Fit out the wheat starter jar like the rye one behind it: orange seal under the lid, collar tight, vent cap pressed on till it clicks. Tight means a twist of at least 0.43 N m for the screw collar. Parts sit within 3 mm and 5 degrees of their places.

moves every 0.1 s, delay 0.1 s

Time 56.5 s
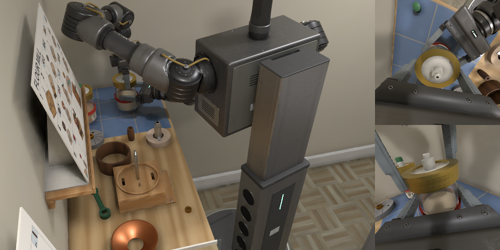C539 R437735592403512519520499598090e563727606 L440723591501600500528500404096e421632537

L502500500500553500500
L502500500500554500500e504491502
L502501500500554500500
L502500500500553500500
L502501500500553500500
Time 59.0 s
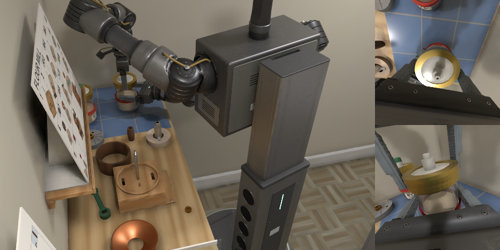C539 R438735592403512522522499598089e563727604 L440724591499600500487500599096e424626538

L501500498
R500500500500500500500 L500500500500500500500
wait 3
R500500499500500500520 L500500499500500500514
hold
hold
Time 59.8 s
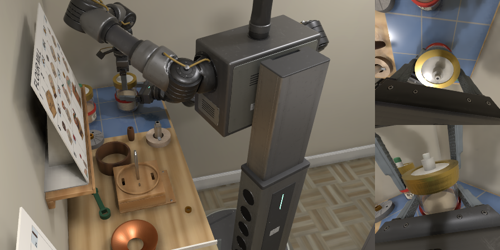C539 R438735592403512522522500597089e563727604 L440724591499600500487500599106e424626539

hold
hold
hold
hold
hold
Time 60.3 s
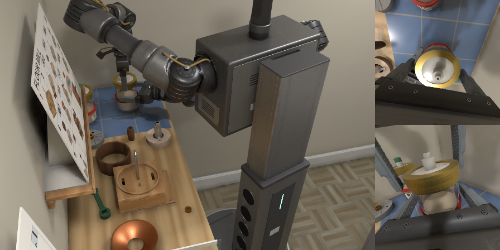C539 R438735591403512522522500598109e563727604 L440724591499600500487500599110e424626538

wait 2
R506498499500498500500 L501494500500501500500
R513497497500497500500 L501487499500503500500
R525492493 L502476499
R534487486 L503467502500500499500
R539479480 L510468515500498500500
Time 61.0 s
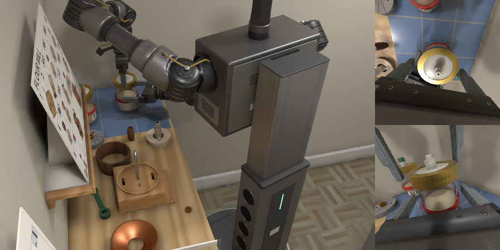C539 R443733590403512520520500598109e567728607 L440719591499600500490500599110e424623537

R539474476 L518476528500498500460
R536473476 L524492538499498500460
R531476479 L526505542500498500460
R522482484 L524520539500498500460
R513489490 L520531533500499500460
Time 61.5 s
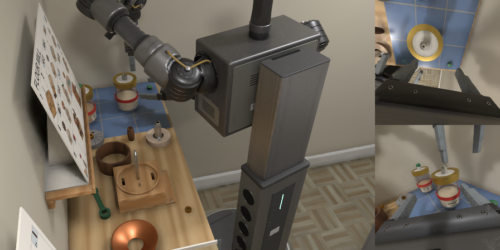C539 R462721579403512519519500598109e575733607 L449710605500600500486500599085e435619549

R506495494 L517540527500499500473
L514544523501498500500
L513547522501498500500
L512547520501498500500
L510543517
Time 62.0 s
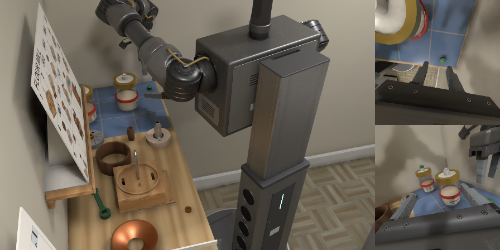C539 R466718576403512520520500598109e576734604 L458730620500600499483501599044e444634565

L508538513501499500500
L504528507
L501518502
L500508500
hold
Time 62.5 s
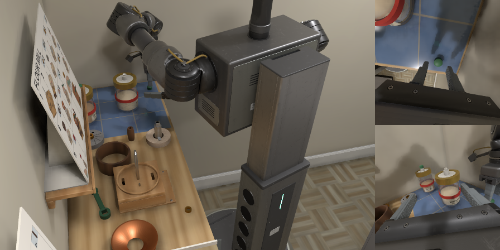C539 R466718576403512520520500598109e576734604 L462747625501600500482500598044e449648572

hold
hold
L499502500500499500500
L499505500500498501500
L499510500500497501500
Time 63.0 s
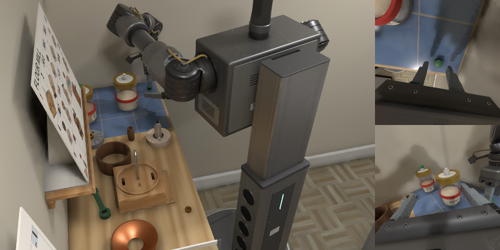C539 R466718576403512520520500598109e576734604 L462748625500600500481500598044e449648572

L500513500
L499513500500499500500
L499509500
L500504500
hold
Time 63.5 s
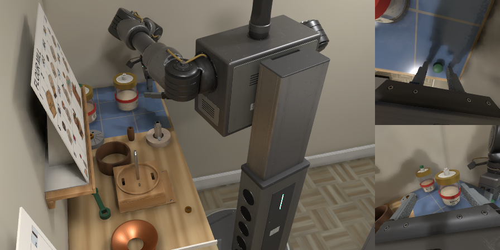C539 R466718576403512520520500598109e576734604 L461754625500600500478500598044e450652573

hold
L500500500500500500470
hold
hold
hold
hold
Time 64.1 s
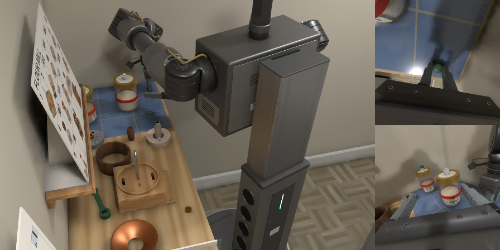C539 R466718576403512520520500598109e576734604 L461754625500600500478500598023e450653573

hold
L500495499
L500488499
L498476497
L496466493
L492459486
